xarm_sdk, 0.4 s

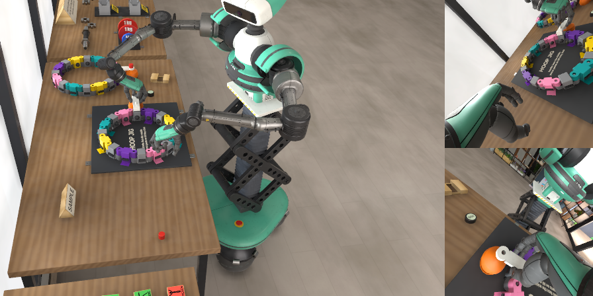R 484 -207 90, -4 -1 -100, -96 26 4, 23, tips 15 27 124, 24 65 126, 7 65 126, -10 42 56, -22 42 51. L 520 247 152, 0 -1 -100, -72 70 -1, 44, tips 16 -17 124, 24 -76 125, 6 -76 125, -10 -40 66, -21 -39 59. Base. Camera 1001 1449 1187, -40 -68 -62, -89 45 8
right.set_servo_cartesian([484.3, -207.5, 90.1, 177.9, -1.2, -105.2])
right.set_gripper_position(202)
right.move_thumb(14.9, 27.4, 124.3)
right.move_index(24.1, 65.2, 125.8)
right.move_middle(6.7, 65.3, 125.5)
right.move_ring(-9.7, 42.1, 56.0)
right.move_little(-21.9, 41.6, 50.6)
left.set_servo_cartesian([519.9, 246.9, 151.8, -179.4, -0.2, -134.1])
left.set_gripper_position(393)
left.move_thumb(15.7, -16.8, 124.4)
left.move_index(23.6, -76.2, 125.4)
left.move_middle(6.2, -76.3, 125.2)
left.move_ring(-10.0, -40.2, 66.0)
left.move_little(-21.4, -39.1, 59.1)
base.move(0.0, 0.0, 0.0)

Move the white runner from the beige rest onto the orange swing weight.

right.set_servo_cartesian([484.9, -207.6, 81.9, 178.0, -1.2, -105.2])
right.set_gripper_position(70)
right.move_thumb(17.9, 44.4, 119.3)
right.move_index(22.8, 56.0, 123.4)
right.move_middle(5.7, 56.1, 122.2)
right.move_ring(-10.7, 43.1, 56.0)
right.move_little(-21.5, 41.7, 50.5)
left.set_servo_cartesian([519.7, 246.8, 152.0, -179.4, -0.2, -134.1])
left.set_gripper_position(394)
left.move_thumb(16.0, -16.9, 124.3)
left.move_index(23.8, -76.0, 125.4)
left.move_ring(-10.0, -40.3, 65.5)
left.move_little(-21.2, -39.2, 58.4)
base.move(-0.1, 0.0, 0.0)
